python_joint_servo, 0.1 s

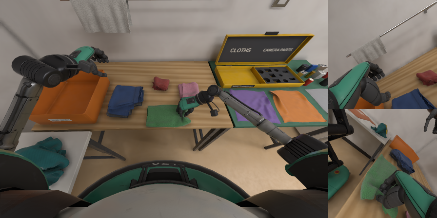R joints 29 41 -45 93 86 -64 -66, 409 -108 19, -1 10 -100, 0 100 10, 4, tips 16 32 125, 20 52 126, 4 51 125, -13 47 121, -28 49 109. L joints 2 46 4 134 31 -59 33, 489 248 281, 46 -17 -87, -88 1 -47, 46, tips 15 -16 124, 21 -77 125, 4 -78 125, -13 -78 122, -27 -80 109. Torso joints 327. Base. Head 0 54. Camera 93 0 570, 54 0 -84, 0 -100 0
right.servo_j([0.504, 0.718, -0.789, 1.616, 1.494, -1.121, -1.158])
right.gripper.move(0.004)
right.move_thumb(0.016, 0.032, 0.125)
right.move_index(0.020, 0.052, 0.126)
right.move_middle(0.004, 0.051, 0.125)
right.move_ring(-0.013, 0.047, 0.121)
right.move_little(-0.028, 0.049, 0.109)
left.servo_j([0.029, 0.809, 0.069, 2.340, 0.543, -1.033, 0.585])
left.gripper.move(0.046)
left.move_thumb(0.015, -0.016, 0.124)
left.move_index(0.021, -0.077, 0.125)
left.move_middle(0.004, -0.078, 0.125)
left.move_ring(-0.013, -0.078, 0.122)
left.move_little(-0.027, -0.080, 0.109)
torso.move(0.327)
base.move(0.000, 0.000, 0.000)
head.move(-0.001, 0.948)

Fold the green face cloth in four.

right.servo_j([0.532, 0.714, -0.810, 1.637, 1.451, -1.145, -1.094])
right.gripper.move(0.000)
right.move_thumb(0.018, 0.062, 0.113)
right.move_index(0.020, 0.037, 0.119)
right.move_middle(0.005, 0.043, 0.122)
left.servo_j([0.029, 0.809, 0.070, 2.339, 0.544, -1.032, 0.584])
left.move_little(-0.028, -0.080, 0.109)
